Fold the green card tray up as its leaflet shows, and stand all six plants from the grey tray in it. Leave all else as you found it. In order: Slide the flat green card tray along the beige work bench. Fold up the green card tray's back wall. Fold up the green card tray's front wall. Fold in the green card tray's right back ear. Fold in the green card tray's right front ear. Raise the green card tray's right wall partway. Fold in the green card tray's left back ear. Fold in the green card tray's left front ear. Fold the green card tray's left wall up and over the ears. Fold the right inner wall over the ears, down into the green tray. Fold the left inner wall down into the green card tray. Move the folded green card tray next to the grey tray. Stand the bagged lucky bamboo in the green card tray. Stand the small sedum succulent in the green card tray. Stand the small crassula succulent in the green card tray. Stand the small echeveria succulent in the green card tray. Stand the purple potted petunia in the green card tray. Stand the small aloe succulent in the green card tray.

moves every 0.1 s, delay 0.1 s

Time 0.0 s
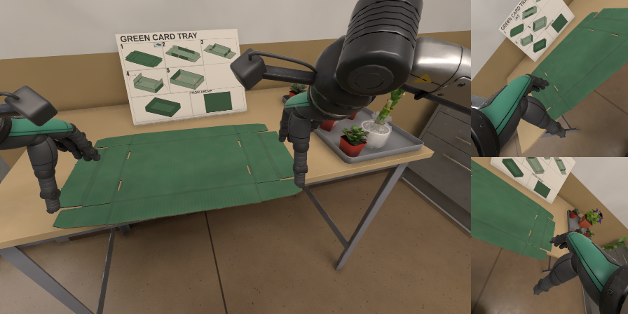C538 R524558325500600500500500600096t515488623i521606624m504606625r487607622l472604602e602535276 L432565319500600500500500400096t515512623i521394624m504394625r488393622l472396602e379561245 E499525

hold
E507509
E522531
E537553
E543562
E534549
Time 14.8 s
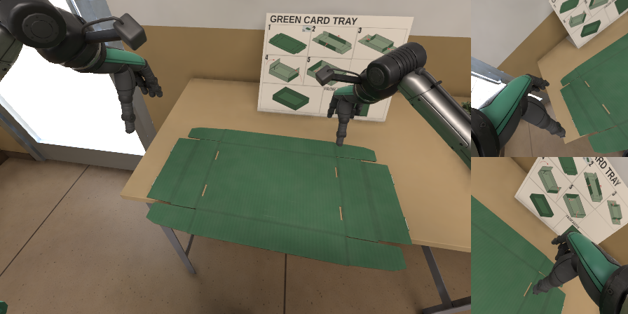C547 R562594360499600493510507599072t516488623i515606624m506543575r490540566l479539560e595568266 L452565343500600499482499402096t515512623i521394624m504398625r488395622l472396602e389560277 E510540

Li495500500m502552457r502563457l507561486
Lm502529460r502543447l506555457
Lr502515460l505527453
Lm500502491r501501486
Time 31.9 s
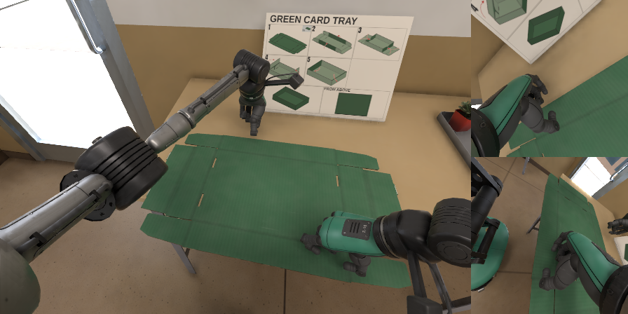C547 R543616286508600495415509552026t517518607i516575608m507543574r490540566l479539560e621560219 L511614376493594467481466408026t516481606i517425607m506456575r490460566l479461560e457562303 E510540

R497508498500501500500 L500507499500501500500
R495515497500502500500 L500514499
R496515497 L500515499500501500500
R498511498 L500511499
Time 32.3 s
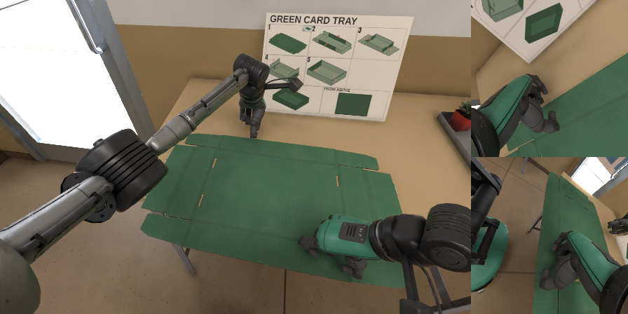C547 R542619286508600495416509554026t517518607i516575608m507543574r490540566l479539560e620562219 L511617375493594467480466408026t516481606i517425607m506456575r490460566l479461560e457563303 E510540

R499508499 L500507499
R500506500 L500502498
L498500492t501501500
L496501485e482511497
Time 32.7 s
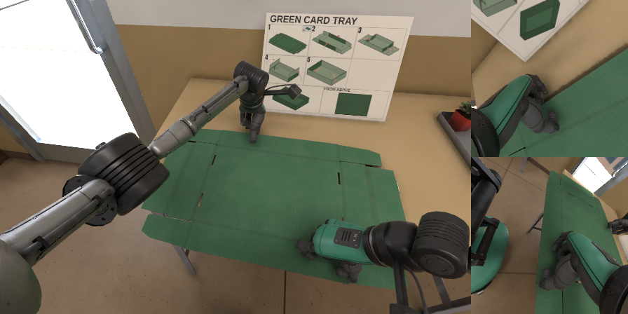C547 R542622286507600495416509554025t517518607i517574607m507543574r490540566l479539560e619563219 L511620375492594467479466408026t516481606i517425607m506456575r490460566l479461560e457564302 E510540

R500503499i500502502 L496502482t501501501e480512496
R500501501 L496501484e485511496
R497490507499499499500i499503502 L498501490499500500500
R493478517500498499500 L499500496
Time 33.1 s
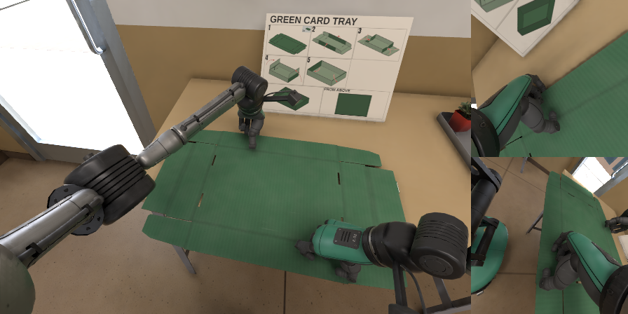C547 R542622286507600495416508554025t517518607i517573607m507543574r490540566l479539560e619563219 L510620369493594468480467408027t517482607i516424608m506456575r490460566l479461560e450569301 E510540

R488478531504497497500 Li500501500
R484485542509497495500i500499500
R481491548511497494500i500499499 L500500500t499500500
R479495551512496493500 Lm500500499
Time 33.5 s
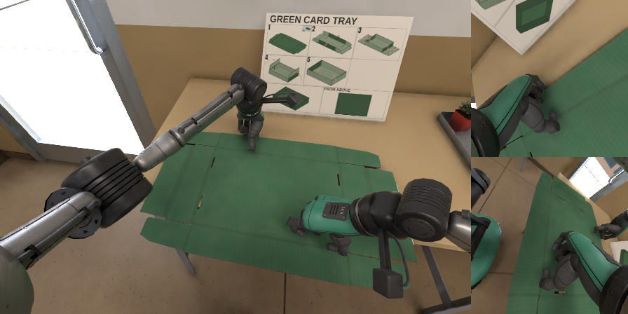C547 R537615298511599501415509552026t517518607i516576608m507543574r490540566l479539560e614571229 L509620367493594467480466408027t517482607i516424608m506456575r490460566l479461560e449570300 E510540

R479496552513496493500 Li500502500
R480497552514496493500
R481498552514496493500
R482500548513497493500
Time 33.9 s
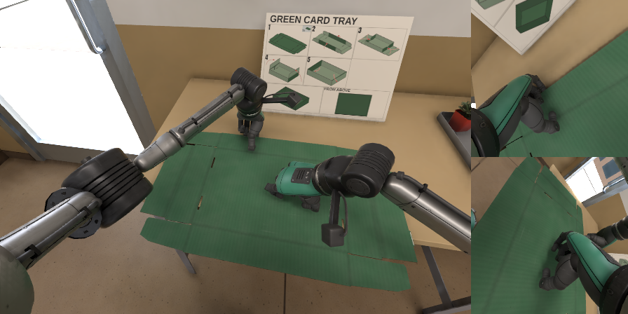C547 R529613321521596519413509548026t517518607i516576608m507543574r490540566l479539560e602578246 L510620367493594467480466408026t516482607i516425608m506456574r490460566l479461560e449570300 E510540

R487510532509498496500 Lm500500501
R494521515505499498500 Li499500499
R499528504
R501526500 L500498499501501500500
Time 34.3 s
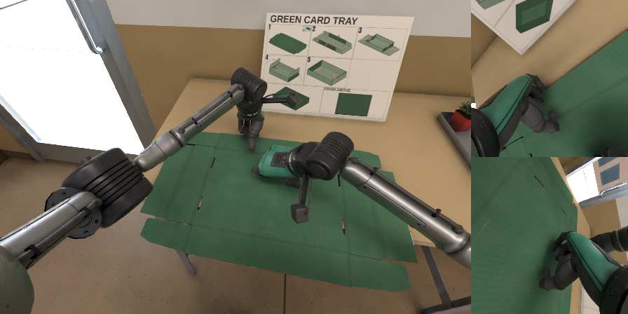C547 R524617336527591531412510546026t517518607i516576608m507543574r490540566l479539560e594581254 L510620367493594467480466408026t516482607i516426608m506456574r490460566l479461560e450570300 E510540

R502521498 L499494497505506498500i500501499
Ri499503504 L498488494510510497500
Ri499504505 L497484489511511496500i500504498
Ri499504506 L495482484510510496500i501506497
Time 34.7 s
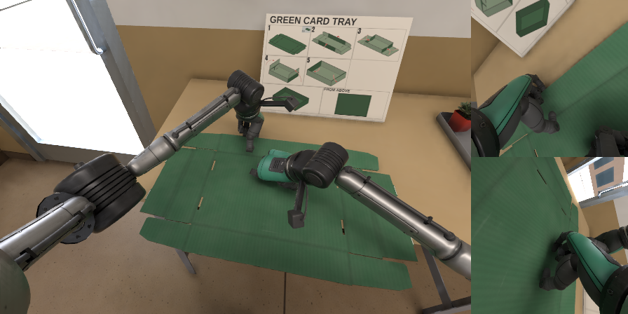C547 R524620337525591534412507547024t516519606i517573604m507543574r490540566l479539560e593582253 L509619367492596474472473408029t516482607i515420609m506456574r490460566l479461560e445573299 E510540

R503516496i499505506 L494485478509510496500i501509497
Ri499506507 L493490473508510496500i501511496
Ri498507507 L492498470508510496500i501512497
L492505469507510496500i502513497
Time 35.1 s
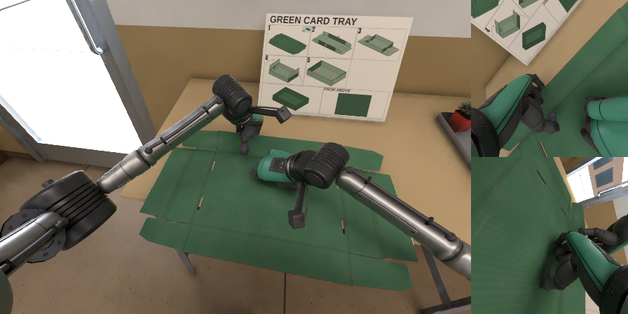C547 R524620337524591534412506547024t516518606i517572604m507543574r490540566l479539560e593582253 L506612360495599489458488410030t516482607i515418608m506456574r490460566l479461560e431577295 E510540

Ri498508508 L492514470505510497500i502513497
R503517497497500497500i498509508 L493520473503509498500i502513497
Ri498510508 L494525479501507499500i501511498
L495522487499505500500
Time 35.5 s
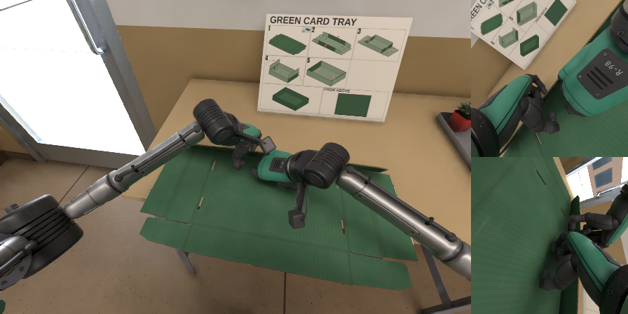C547 R524620337524591534412505547024t517518607i517572605m507543574r490540566l479539560e593582253 L504614349500600501446501416026t516482607i516425606m506457574r490460566l479461560e419582287 E510540

Ri498511508 L498507499
L501492510i501510500
Ri498512507 L503478516e508488517
L502468515499502501500i500506501
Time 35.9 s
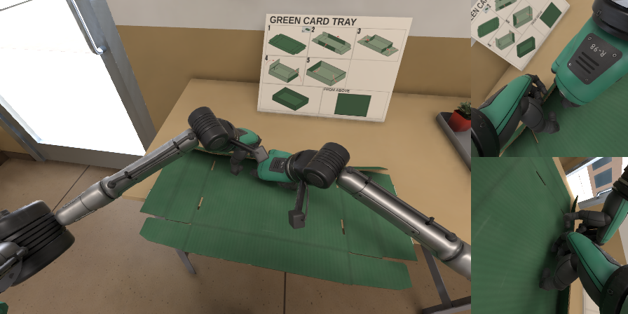C547 R523620337524591534412505547024t517518607i517572606m507543574r490540566l479539560e593582253 L503614349501600501443501418025t516482607i517428606m506456574r490460566l479461560e418582286 E510540

Ri498513507 L499470508499506501500i500503501
R503515496496500497500 L496476499498511501500i499497502
R499499492492501499500i498513507 L491486488497518502500i499493501
R495482486488502503500e502492509 L488495480497525503500i499493501
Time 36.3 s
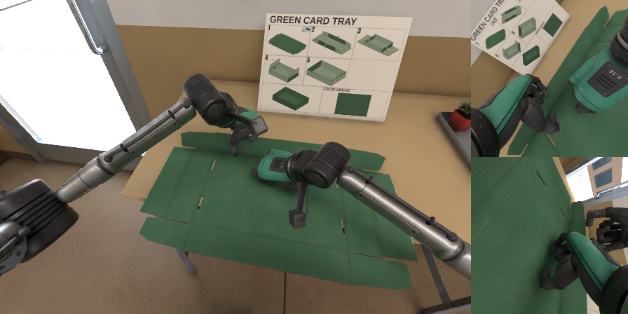C547 R524620337524591534412506547025t517518607i517574606m507543574r490540566l479539560e593582253 L503602351499600500436499423023t516482607i517432607m506456574r490460566l479461560e418576292 E510540

R490476479490504509500 L486504475498527503500
R489478475496508514500i501496498 L486510473498528502500i500498500
R488488468500512518500i501491495 L487518471498528502500
R487494466502514520500i501491495 L488525472498528502500
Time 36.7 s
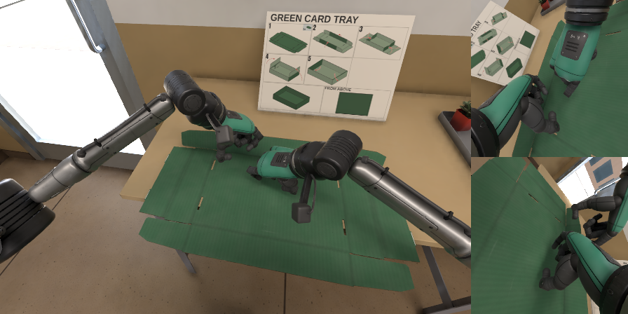C547 R520612328513597522414500552030t517518607i515584612m507543574r490540566l479539560e596581251 L498602341495600498412495453026t516482607i516426608m506456574r490460566l479461560e411574288 E510540

R487497465502515520500 L488529473499528502500
R486499465503515520500 L489528476499526502500
R485500465504515520500 L493518485499516501500
R484502465506515519500 L497506494
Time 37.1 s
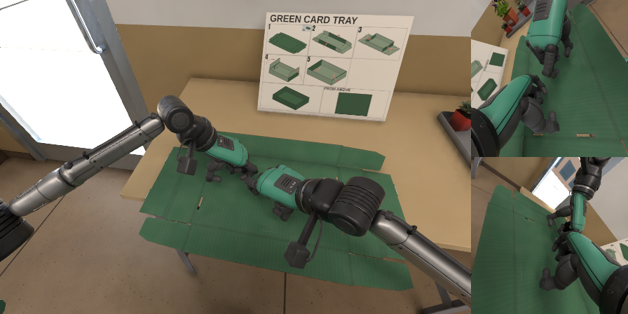C547 R513610314490596525431475568026t517518607i516576608m507543574r490540566l479539560e599587233 L492613330492600500401492491026t516482607i516425608m506456574r490460566l479461560e405574284 E510540

R483505465510515516500
R482507465515516512500 L500500500
R482507467516516510500
R483507469515515508500
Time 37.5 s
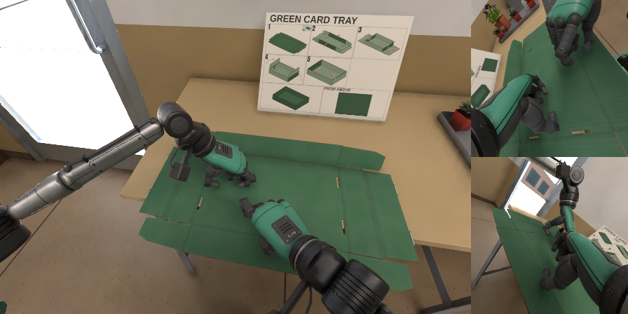C547 R505611300475587543456450575026t517518607i516576608m507543574r490540566l479539560e590594205 L492614328492600500400492496026t516482607i516425608m506456574r490460566l479461560e404575283 E510540

R488507477511511505500
R494505488
hold
hold
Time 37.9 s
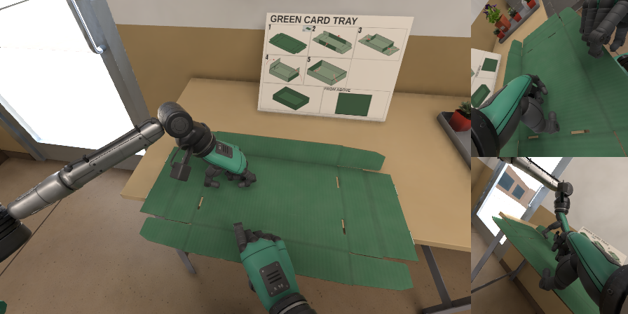C547 R500613291476577559471436571026t517518607i516576608m507543574r490540566l479539560e570592178 L492614328492600500400492496026t516482607i516425608m506456574r490460566l479461560e405575284 E510540

R500501500
hold
R499502498 L499502498
R500509494500499500500 L499511496
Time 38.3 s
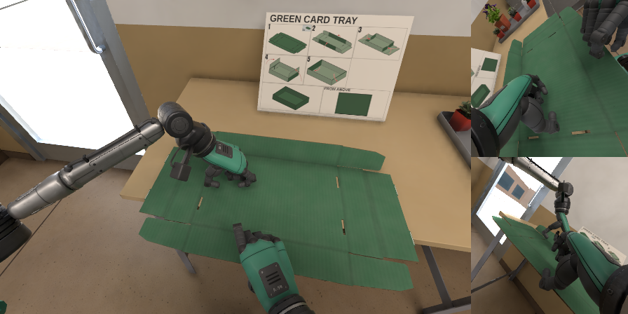C547 R500613291476577559471436571026t517518607i516576608m507543574r490540566l479539560e569592177 L492614328492600500400492495026t516482607i516425608m506456574r490460566l479461560e405575283 E510540

R501516492500498500500 L499519494500499500500
R501520496 L499521495
R501518503 L499519498500499500500
R502511511 L500517500
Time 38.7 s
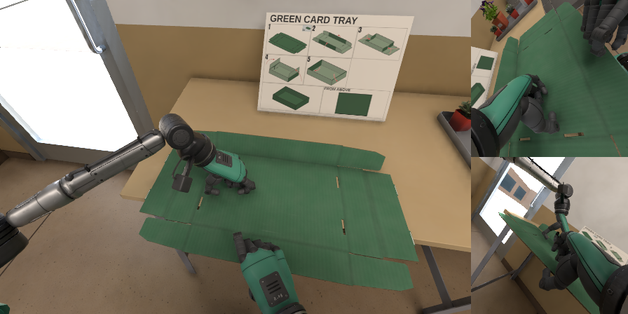C547 R500619289475577559470436571026t517518607i516576608m507543574r490540566l479539560e568591175 L491621326492600500401492495026t516482607i516425608m506456574r490460566l479461560e404576281 E510540

R503504517 L498519500
R503499517 L497518499i499497504
R502496514 Li499496505
R502490510497503499500 Li499495505
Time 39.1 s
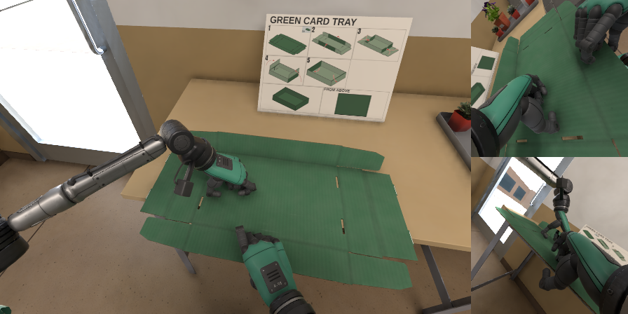C547 R501622295475577559470436571026t517518607i516576608m507543574r490540566l479539560e569594181 L492622328494600501400494494025t516482606i517427604m506456574r490460566l479461560e404577281 E510540

R502483507494506498500 Li499495506
R502478508491509497500 Li498494507
R503477512489510496500 Lt501500500
R504477518488511496500t499504498 Li498493507
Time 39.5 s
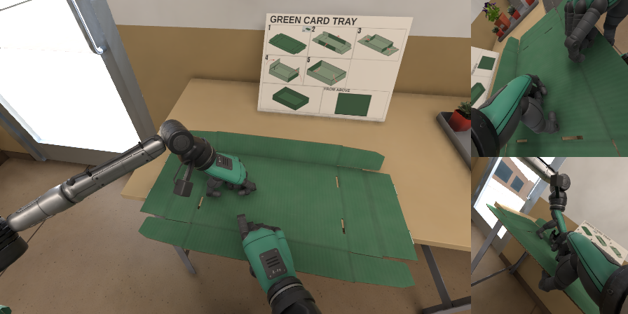C547 R502616298482582555474442578029t518515608i516576608m507543574r490540566l479539560e569597185 L492622327494600501400494494025t516482606i517427604m506456574r490460566l479461560e404577281 E510540

R505478523488511497500e472517532 Li498492508
R507482529488512497500t497507497e478517545 L497518499i498491508
R508489533488512498500t497507497e484515555 Li498490508
R508496535487511498500t497507496e489511558
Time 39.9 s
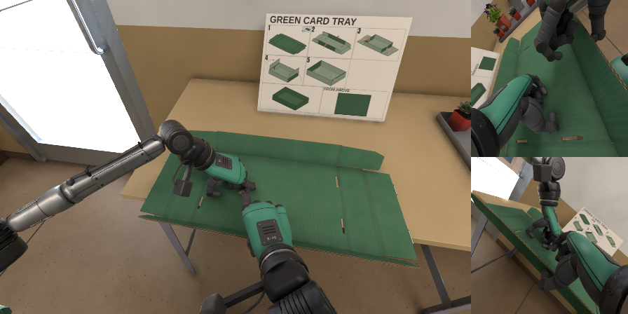C547 R505610305493591542486458589029t518515608i516576608m507543574r490540566l479539560e559603198 L492622328495600501400495494024t516482606i517428605m506456574r490460566l479461560e404577281 E510540

R508501535488511499500e493507557
R509506533488511499500t497507496e495502550 Li497489508
R509514529489510499500e497499541
R507519524491509500500e502498530 Li497488508
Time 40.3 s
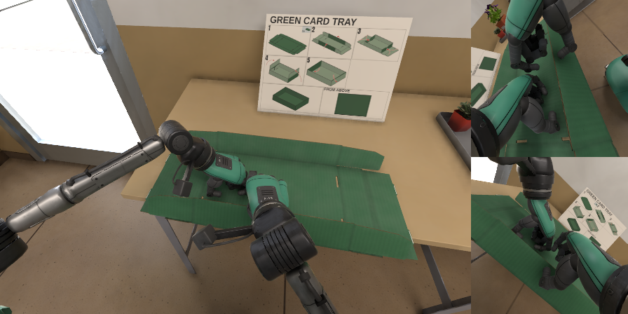C547 R508610316500597526500474597024t517521605i516576608m507543574r490540566l479539560e556606220 L492622328496600501400496494024t516481606i517428605m506456574r490460566l479461560e404577281 E510540

R506519517494507500500e509497523
R504506505496504500500t499501499e516496518
R503491495t500501500e521495517 Li498489507
R504476490t499499500e518495517 Li498488507
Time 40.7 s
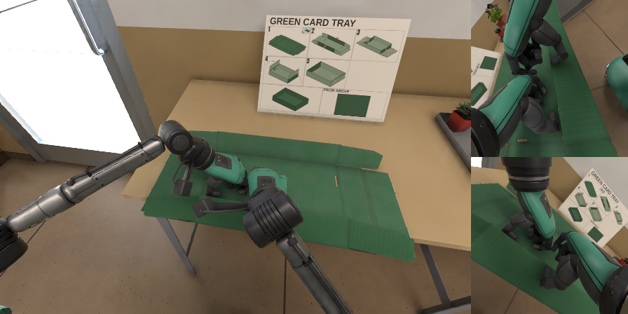C547 R510612320502599517510483598023t516522605i516576608m507543574r490540566l479539560e559605231 L492622329496600501400496493025t517481606i517427606m506456574r490460566l479461560e404577282 E510540

R508465488500499500500t498498501e509496515
R513465492499498500500t498497501 Lt499500500
R521471499497497499500t500495502i500503500e508495513 Li497486507
R536483512494493498500t501495502e521491514
